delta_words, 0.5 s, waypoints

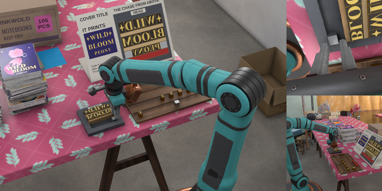R -120 1328 1387, 0 100 0, -41 0 91, 21. Camera 1378, 0 66 75, 100 1 0

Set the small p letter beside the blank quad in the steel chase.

R right 104 up 13 away 60 tipaway 0 open 6
